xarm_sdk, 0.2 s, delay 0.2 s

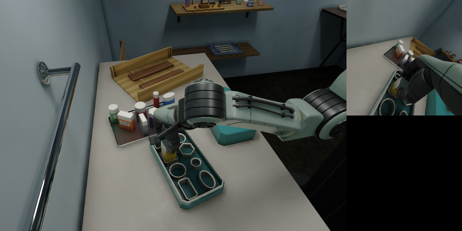R 686 -55 87, -1 -1 -100, 28 -96 1, 28, tips 20 31 148, 31 78 150, 8 78 149, -13 51 68. Base. Camera 739 336 553, -13 -73 -67, -99 17 0
arm.set_servo_cartesian([685.8, -55.1, 87.5, 179.5, 0.7, 16.3])
arm.set_gripper_position(207)
arm.move_thumb(19.8, 30.9, 148.2)
arm.move_index(30.7, 78.0, 149.6)
arm.move_middle(7.8, 78.1, 149.3)
arm.move_ring(-13.5, 50.8, 68.0)
base.move(0.0, 0.0, 0.0)

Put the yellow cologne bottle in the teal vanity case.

arm.set_servo_cartesian([685.3, -55.2, 67.0, 179.5, 0.8, 16.3])
arm.set_gripper_position(97)
arm.move_thumb(22.1, 55.7, 141.0)
arm.move_index(28.5, 64.6, 145.7)
arm.move_middle(7.2, 65.8, 144.5)
arm.move_ring(-13.5, 50.4, 68.7)
base.move(-0.2, 0.0, 0.0)
